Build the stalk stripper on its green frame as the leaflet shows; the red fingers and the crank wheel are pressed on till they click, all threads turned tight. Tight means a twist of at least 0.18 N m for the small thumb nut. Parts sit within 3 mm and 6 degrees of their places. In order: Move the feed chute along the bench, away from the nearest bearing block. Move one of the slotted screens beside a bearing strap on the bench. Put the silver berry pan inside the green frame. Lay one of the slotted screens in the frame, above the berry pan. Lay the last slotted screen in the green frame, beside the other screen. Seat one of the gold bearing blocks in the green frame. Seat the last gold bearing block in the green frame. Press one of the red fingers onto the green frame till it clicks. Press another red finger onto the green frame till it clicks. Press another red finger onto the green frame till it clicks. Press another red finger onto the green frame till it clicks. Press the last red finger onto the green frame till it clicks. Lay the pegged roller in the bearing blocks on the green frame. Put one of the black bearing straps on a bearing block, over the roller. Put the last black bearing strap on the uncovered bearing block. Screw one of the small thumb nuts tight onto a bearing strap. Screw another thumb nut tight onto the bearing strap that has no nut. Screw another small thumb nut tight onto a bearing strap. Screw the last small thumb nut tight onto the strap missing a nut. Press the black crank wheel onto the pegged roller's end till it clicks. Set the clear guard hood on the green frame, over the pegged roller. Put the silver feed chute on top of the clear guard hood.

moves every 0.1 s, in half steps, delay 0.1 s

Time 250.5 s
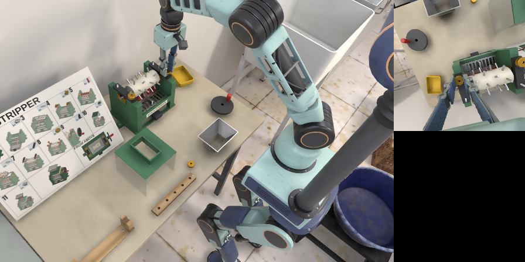C553 R506702471500600501433501426023e550599402

R500502500500454500510
R500502500500408500500
R500502500500394500500
R500500500500394500500
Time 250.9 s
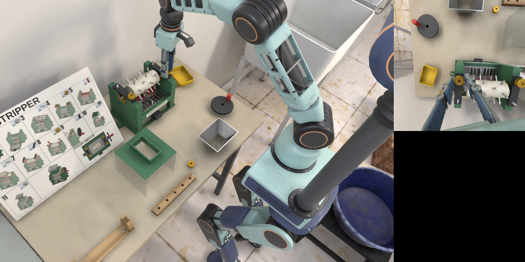C553 R506702471500600501471501404033e552598404

R500500500500392500500
R500500500500392500500
R500500500500394500500
R500500500500394500500
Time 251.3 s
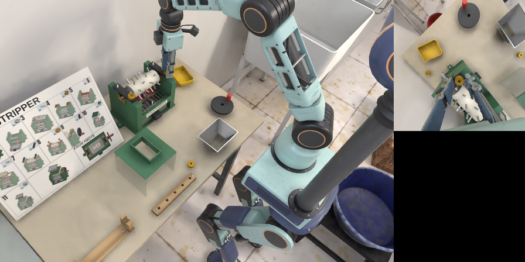C553 R506702471501600501550501413033e557596409

R500500500498394501500
R500500500498392501500
R500498500500392500500
R500498500500394500500
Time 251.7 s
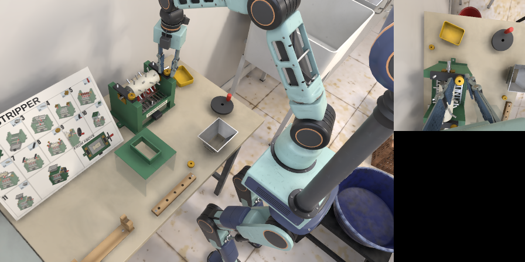C553 R506702471500600501597500477033e561594414

R500500500500394500500
R500500500500392500500
R500500500500394500500
R500500500500394500500
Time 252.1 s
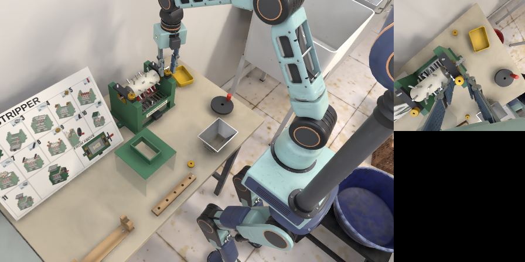C553 R506702471500600501584499554033e564594418

R500500500500392500500
R500500500500392500500
R500500500500394500500
R500500500500394500500
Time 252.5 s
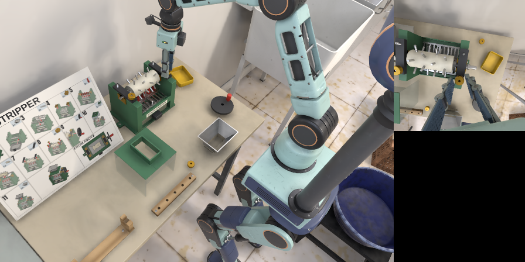C553 R506702471500600501519499598033e568593422

R500500500500392500500
R500500500500392500500
R500500500500394500500
R502500499500392500500
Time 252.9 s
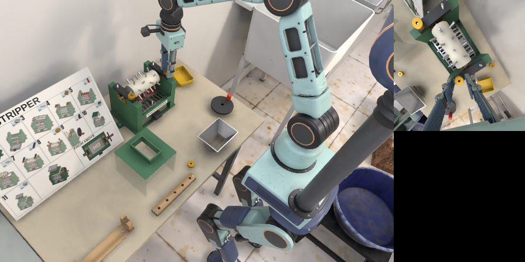C553 R506702471500600501441499581033e571594426

R502500499500392500500
R500500500500394500500
R500500500500394500500
R500500500500394500500
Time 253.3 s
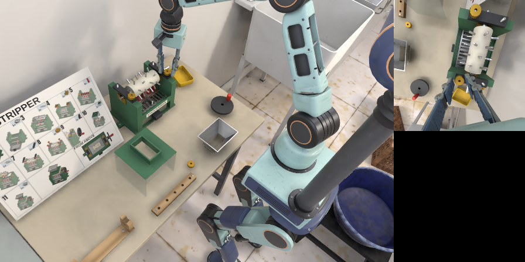C553 R506702471500600501401500513033e574595431

R500500500500392500500
R501500502500408500481
R500500500500484500500
R500502500500564500500
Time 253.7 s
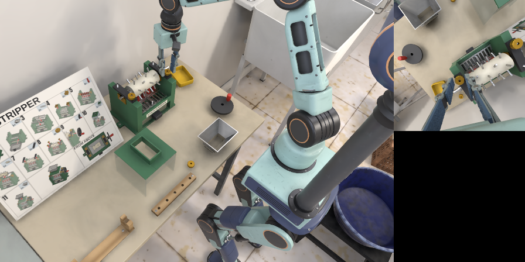C553 R506702471500600501412501452026e577596435

R501500502499602498500
R501500502500608500500
R500500500500606500500
R500502500500608500500
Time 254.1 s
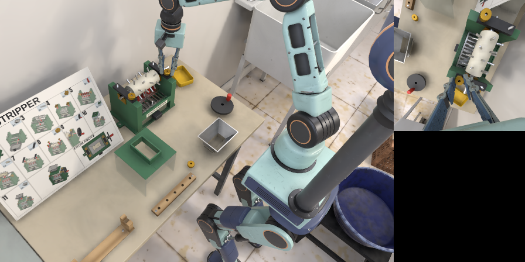C553 R506702471500600500404500528025e574595431

R500502500500608500500
R500502500501606497500
R500502500499608498500
R500502500500606500500
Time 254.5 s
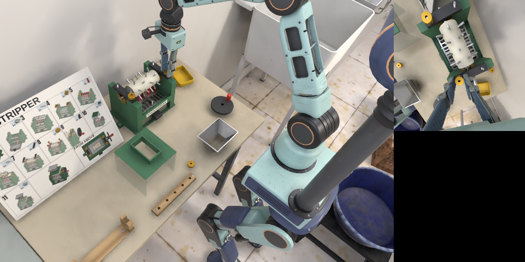C553 R506702471500600501445500584025e572594427

R500502500500608500500
R500502500499608498500
R500502500499606498500
R500502500499606498500
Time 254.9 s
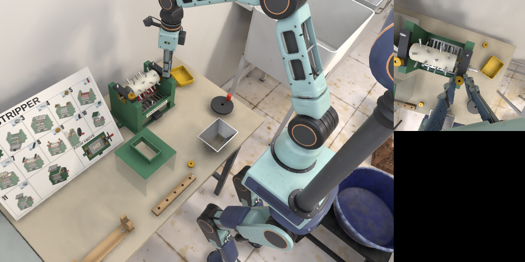C553 R506702471500600501533499594025e568594422

R500502500500606500500
R500502500500608500500
R500502500500608500500
R500502500500608500500
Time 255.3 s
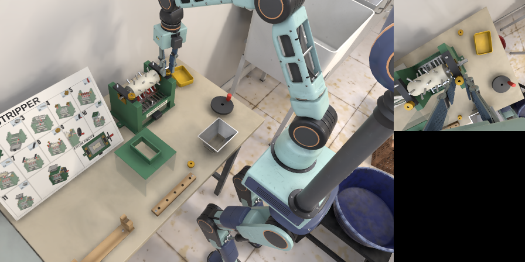C553 R506702471500600501591499541025e564594418

R500502500500606500500
R500504500500606500500
R499504498500606500500
R499504498500608500500
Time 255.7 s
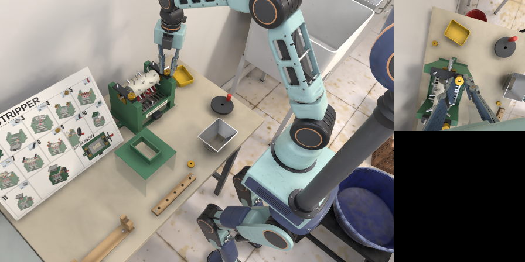C553 R506702471500600501596500472025e562594415

R499504498500608500500
R499504498500606500500
R499504498500608500500
R497504499500608500500
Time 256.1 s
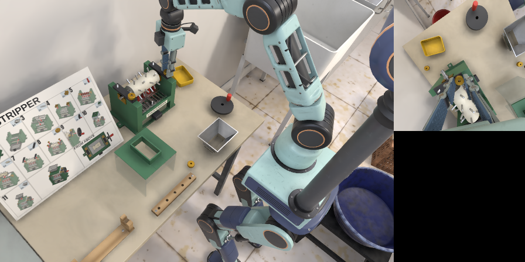C553 R506702471500600501545501411025e558595410

R497504499500606500500e473514475
R497504499500606500500
R497504499500606500500
R498504501500598500500
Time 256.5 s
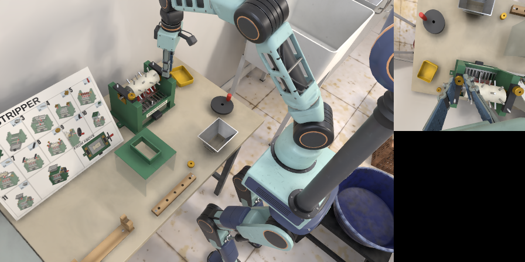C553 R506702471500600501466501406025e553597405

R498504501500562500500
R498504501500522500500
hold
hold
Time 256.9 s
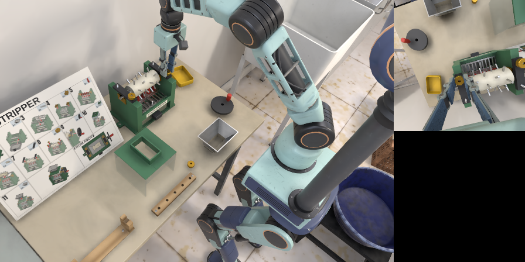C553 R506702471500600501433501425025e550599402

R500500500500500500500
hold
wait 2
R498502501500454500510
R498504501500408500509
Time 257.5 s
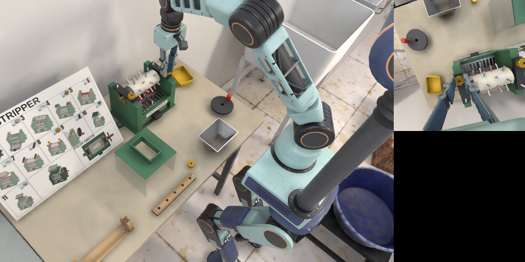C553 R506702471500600501433501426025e550599402

R498504501500392500500
R500500500500394500500
R502498499500394500500
R500498500500394500500
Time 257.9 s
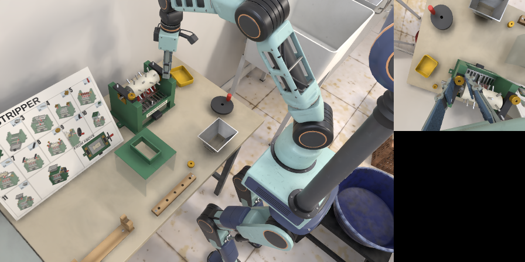C553 R506702471501600501512501401034e556596408

R500500500500394500500
R500500500498394501500
R500500500497394499500
R500500500500394500500
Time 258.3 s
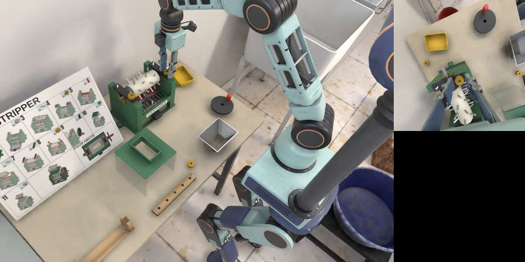C553 R506702471500600501580500440034e560595413

R500500500500392500500
R502500499500394500500
R500500500500394500500
R500500500500392500500
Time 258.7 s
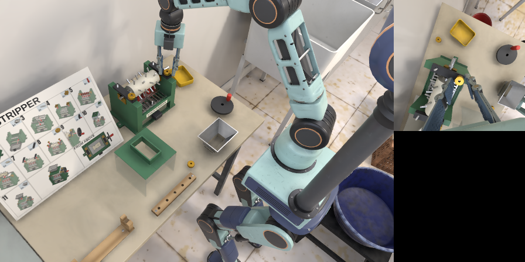C553 R506703471501600501600499506034e562594416

R500500500500394500500
R500500500500394500500
R500500500498392501500
R500500500498394501500
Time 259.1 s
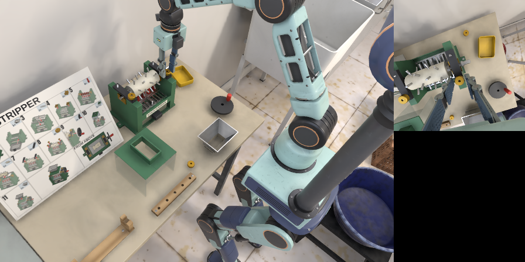C553 R506702471501600501556499583034e567594421

R500500500500392500500
R500500500500392500500
R500500500500392500500
R501500502500394500500
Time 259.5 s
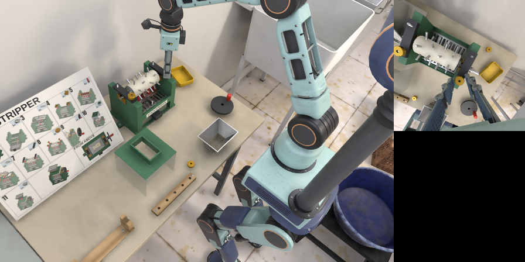C553 R506702471500600501487499599034e569594425

R500500500500394500500
R500500500500394500500
R500500500500394500500
R500500500500394500500
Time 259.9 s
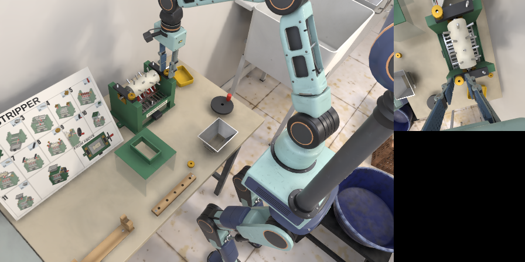C553 R506703471501600501414500551034e573595430

R500500500498394501500
R500500500498394501500
R500500500500392500500
R500500500500408500480
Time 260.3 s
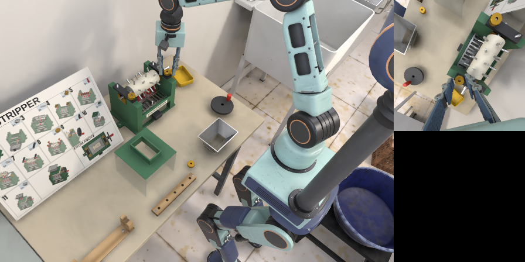C553 R506703471501600500401501483034e576596434

R500500500500484500500
R500500500500564500500
R499500498500600500500
R502500499500608500500
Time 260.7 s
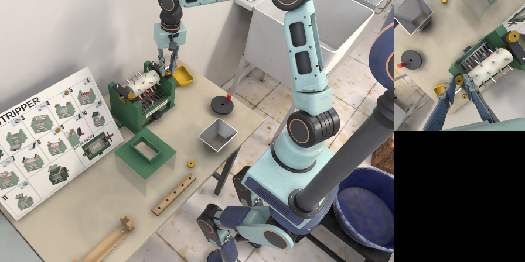C553 R506703471501600501405501468024e576596435

R500500500500608500500
R500500500502608499500
R500500500502606499500
R500500500500608500500
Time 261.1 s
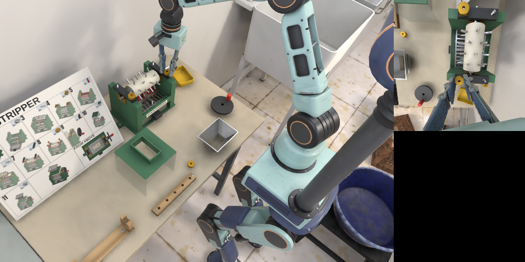C553 R506703471500600501417500556023e572594429

R500500500500606500500
R500500500500606500500
R500500500500608500500
R500502500499608498500
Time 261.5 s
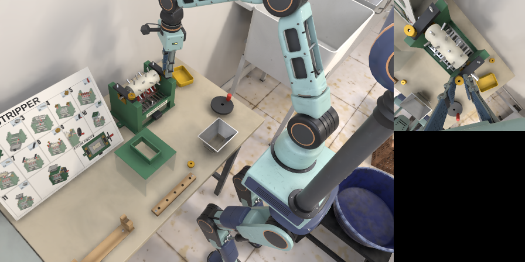C553 R506703471500600501483499599023e569594424

R500502500499606498500
R500502500500606500500
R500502500500606500500
R500502500500606500500
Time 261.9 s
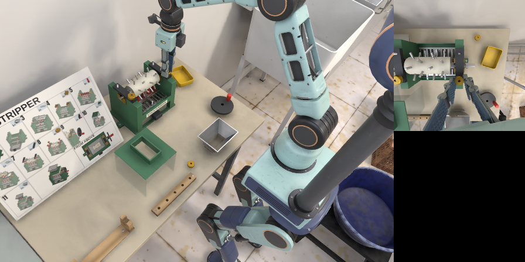C553 R506703471500600501560499580023e566594420

R500502500500608500500
R500502500500608500500
R500502500500606500500
R500502500500606500500
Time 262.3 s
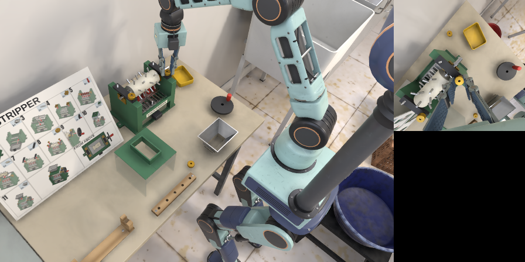C553 R506703471500600501598500521023e563594417

R500502500500606500500
R500502500499608498500
R500502500499608498500
R500502500500608500500
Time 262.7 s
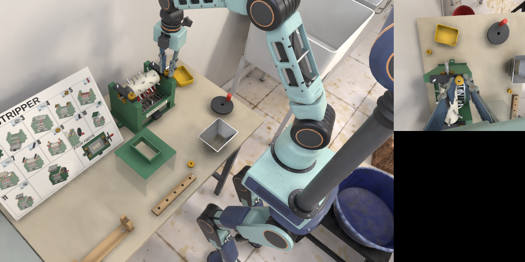C553 R506702471500600500577500436023e559595412

R500502500500606500500
R500504500499606498500e473512475
R500504500499606498500
R500504500501608497500
